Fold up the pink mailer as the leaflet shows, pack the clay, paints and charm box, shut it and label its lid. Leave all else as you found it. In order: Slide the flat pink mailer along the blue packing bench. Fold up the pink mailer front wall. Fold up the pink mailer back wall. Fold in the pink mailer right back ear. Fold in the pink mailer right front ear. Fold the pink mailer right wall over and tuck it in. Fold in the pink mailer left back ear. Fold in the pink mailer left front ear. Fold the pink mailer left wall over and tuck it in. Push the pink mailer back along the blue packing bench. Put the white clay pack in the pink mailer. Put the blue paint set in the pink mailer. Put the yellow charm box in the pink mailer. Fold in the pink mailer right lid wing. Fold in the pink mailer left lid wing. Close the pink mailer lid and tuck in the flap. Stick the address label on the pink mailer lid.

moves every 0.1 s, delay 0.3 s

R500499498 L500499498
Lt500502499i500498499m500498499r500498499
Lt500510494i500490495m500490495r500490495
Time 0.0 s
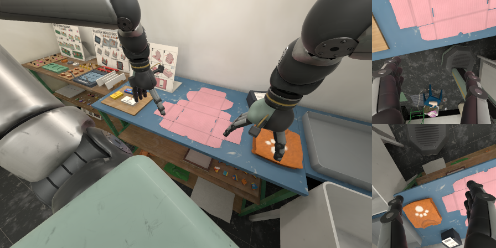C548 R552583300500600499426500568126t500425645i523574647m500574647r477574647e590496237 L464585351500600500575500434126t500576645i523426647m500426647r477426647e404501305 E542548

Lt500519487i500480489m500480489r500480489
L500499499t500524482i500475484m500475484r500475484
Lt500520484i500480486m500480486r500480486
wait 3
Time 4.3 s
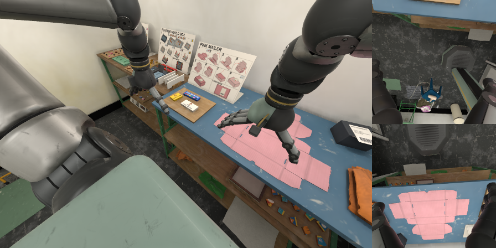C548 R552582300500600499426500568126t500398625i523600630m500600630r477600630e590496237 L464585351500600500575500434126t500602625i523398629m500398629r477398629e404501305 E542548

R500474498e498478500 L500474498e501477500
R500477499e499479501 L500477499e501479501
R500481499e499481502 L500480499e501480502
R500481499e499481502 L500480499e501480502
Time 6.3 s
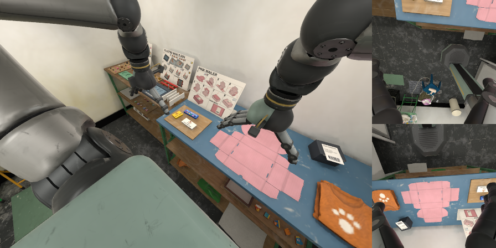C548 R552583300500600499426500568126t500398625i523600630m500600630r477600630e590497237 L464586351500600500575500434126t500602625i523398629m500398629r477398629e404501306 E542547

hold
E488500
E462502
E428503
E401504
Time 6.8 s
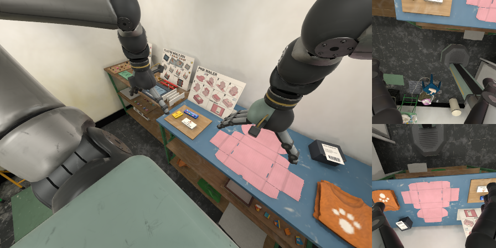C548 R552582300500600499426500568126t500398625i523600630m500600630r477600630e590496237 L464585351500600500575500434126t500602625i523398629m500398629r477398629e404501305 E542548

E390504
E399504
E425503
hold
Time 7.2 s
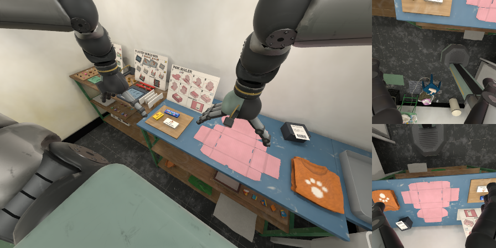C548 R532582310500600499412500548126t500398625i523600630m500600630r477600630e585496258 L435585338500600500589500454126t500602625i523398629m500398629r477398629e388501279 E528548

hold
hold
hold
hold
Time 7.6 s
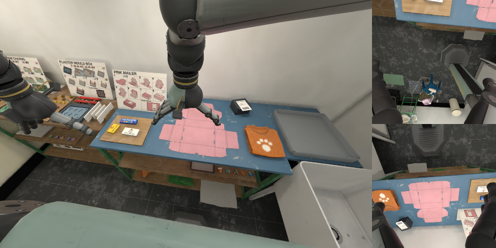C549 R500582316500600500401500513126t500398625i523600630m500600630r477600630e568496286 L399585307500600500599500488126t500602625i523398629m500398629r477398629e376500236 E507549

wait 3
L500500500501498499500
L499503501502496498500
L497506503502493497500
L496510505503491496500
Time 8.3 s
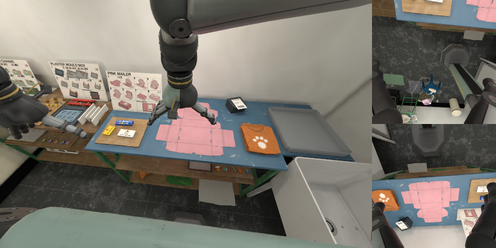C549 R498582316500600500401500511126t500398625i523600630m500600630r477600630e567496287 L398585305501600500600499491126t500602625i523398629m500398629r477398629e376500233 E506549

L495513507504488495500
L496517508504485493500e482528498
L497521510504484492500e480533500
L500525513504483491500e480537503
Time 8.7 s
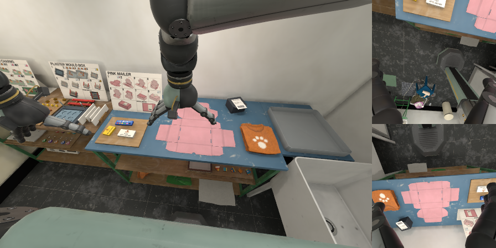C549 R498582316500600500401500511126t500398625i523600630m500600630r477600630e567496287 L396589308506600504600494502126t500602625i523398629m500398629r477398629e373505232 E506549

L503528517503481490500e481539506
L507531519502480489500e483543510
L513535522501480489500e484547515
L520537524500480489500e487548520
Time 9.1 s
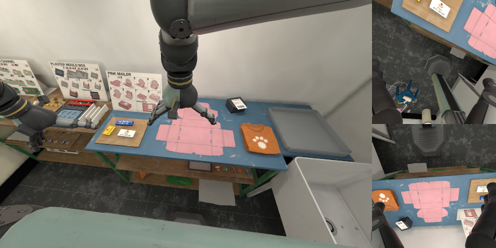C549 R498582316500600500401500511126t500398625i523600630m500600630r477600630e567496288 L395599313517598512594480526126t500602625i523398629m500398629r477398629e365519232 E506549

L526537526499481490500e491546525
L532536528498482491500e495544531
L539536529497483491500e500542538
L545533530497484493500e505539540
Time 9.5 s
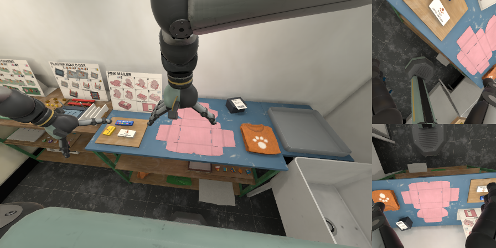C549 R498582316500600500401500511126t500398625i523600630m500600630r477600630e567496287 L401615324529594519577465553126t500602625i523398629m500398629r477398629e358538238 E506549

L548530529497485495500e509534545
L550527528497486496500e514525548
L549522527498488499500e518516549
L548518524499489501500e521511548
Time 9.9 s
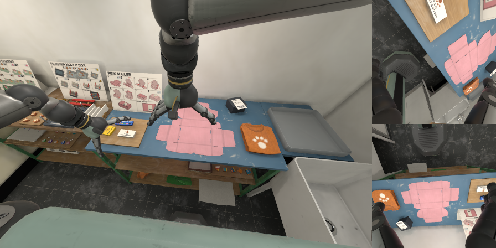C549 R498582316500600500401500511126t500398625i523600630m500600630r477600630e567496287 L418631337535591522557461572126t500602625i523398629m500398629r477398629e358557254 E506549

L545515522500490502500e524506546
L540512521501490504500e526498545
L535508520502491505500e527492542
L529504519503492506500e528490538
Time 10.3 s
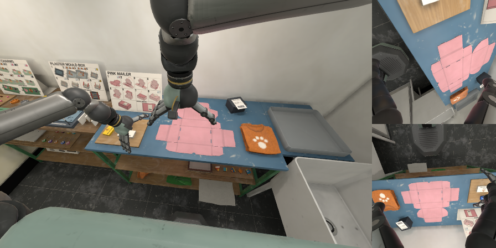C549 R498582316500600500401500511126t500398625i523600630m500600630r477600630e567496287 L439641349532591525542463583126t500602625i523398629m500398629r477398629e366564274 E506549

L525501519505492506500e528486534
L520500518506492506500e526486529
L515498517506493506500e525486525
Re498502500 L511496515506494505500e523485521
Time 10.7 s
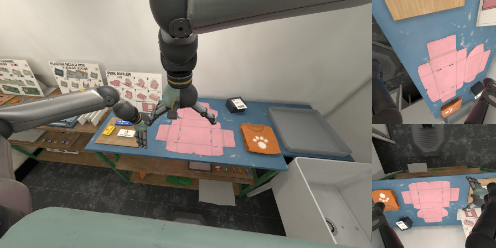C549 R498582316500600500401500511126t500398625i523600630m500600630r477600630e567496287 L452645359521593531534463587126t500602625i523398629m500398629r477398629e377562292 E506549

R501500499 L508495513506495505500e521485517
L505495511506496504500e516489512
L504494509505497503500e513489509
L502496505503498502500
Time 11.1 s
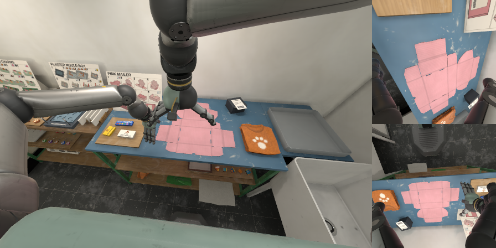C549 R498582316501600499401501511126t500398625i523600630m500600630r477600630e566495287 L458644366510591541528458586126t500602625i523398629m500398629r477398629e388555303 E506549

L502498502
hold
hold
hold
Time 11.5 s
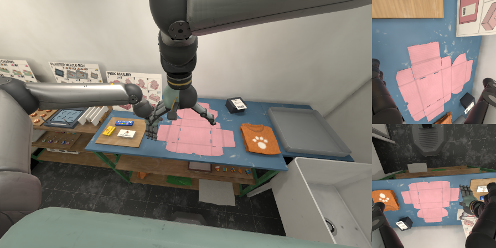C549 R498582316500600500401500511126t500398625i523600630m500600630r477600630e566496287 L459643370505588546526454585126t500602625i523398629m500398629r477398629e393551307 E506549

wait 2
L501498497
hold
L501498498
hold
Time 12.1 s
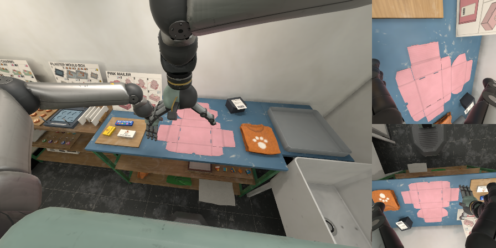C549 R498582316500600500401500511126t500398625i523600630m500600630r477600630e566496287 L459643370505588546527454585126t500602625i523398629m500398629r477398629e393551307 E506549

hold
R515513514503490497500t500502502i500497502m500497502r500497502 L502501507501501500500t500497503i500502502m500502502r500502502
R529528530506481495500t500506505i500493504m500493504r500493504 L504504515501501499500t500494506i500507504m500507504r500507504
R536534537506478494500t500509508i500490506m500490506r500490506 L505507518501501498500t500491508i500510506m500510506r500510506
R537534538507477494500t500512510i500488508m500488508r500488508 L505507518502502498500t500489510i500512507m500512507r500512507
